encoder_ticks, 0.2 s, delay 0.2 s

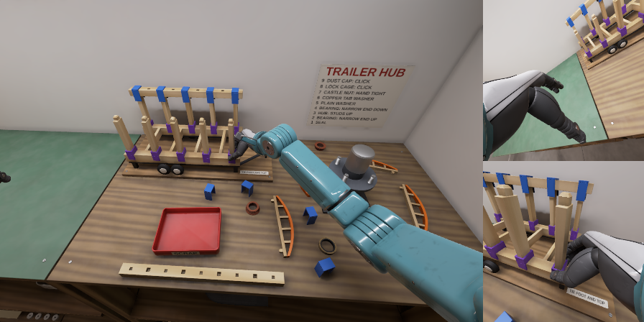R joints 43 17 -30 78 25 -54 57, 649 -123 95, 22 55 -80, 95 -32 3, 24, tips 19 26 124, 22 65 125, 5 65 124. L joints 51 75 -32 117 65 -77 35, 468 378 242, 0 0 -100, -100 0 0, 96, tips 15 12 123, 21 -106 124, 4 -106 125. Torso joints 362. Base. Head -14 44. Camera 126 -20 564, 70 -18 -69, -25 -97 0
2540,2236,1707,2941,2332,1428,2702,24,19,26,124,22,65,125,5,65,124,2626,2896,1678,3379,2790,1167,2451,96,15,12,123,21,-106,124,4,-106,125,362,0,0,2048,1886,2543

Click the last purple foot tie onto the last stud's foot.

2544,2233,1708,2931,2333,1428,2695,9,23,76,97,19,30,107,4,49,117,2632,2888,1677,3372,2788,1161,2447,96,15,12,123,21,-106,124,4,-106,125,361,0,0,2048,1886,2543
